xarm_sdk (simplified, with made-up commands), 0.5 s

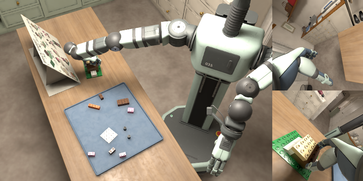R 149 -672 61, 0 -2 -100, -64 77 -2, 59, tips 13 4 105, 20 75 105, 6 75 105, -8 36 47. L 571 91 390, 0 0 -100, -100 0 0, 81, tips 13 10 103, 18 -89 104, 3 -89 105, -11 -90 102. Base. Camera 996 -12 1280, -53 -23 -82, -41 91 0
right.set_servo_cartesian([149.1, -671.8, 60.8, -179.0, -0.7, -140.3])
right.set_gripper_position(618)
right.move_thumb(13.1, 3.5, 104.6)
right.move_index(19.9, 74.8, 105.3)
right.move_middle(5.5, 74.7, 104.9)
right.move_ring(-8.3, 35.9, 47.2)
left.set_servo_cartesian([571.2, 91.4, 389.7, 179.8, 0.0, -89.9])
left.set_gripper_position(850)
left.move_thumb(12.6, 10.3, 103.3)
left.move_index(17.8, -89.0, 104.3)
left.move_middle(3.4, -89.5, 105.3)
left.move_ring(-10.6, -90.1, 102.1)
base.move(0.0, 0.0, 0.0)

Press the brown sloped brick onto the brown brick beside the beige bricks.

right.set_servo_cartesian([149.7, -670.6, 66.3, -179.1, -0.6, -140.1])
right.set_gripper_position(694)
right.move_thumb(12.5, -1.5, 104.6)
right.move_index(19.9, 80.6, 105.1)
right.move_middle(5.7, 80.5, 104.8)
right.move_ring(-8.3, 35.5, 48.2)
left.set_servo_cartesian([571.4, 91.1, 390.2, 179.8, 0.0, -89.9])
base.move(0.1, -0.1, 0.0)
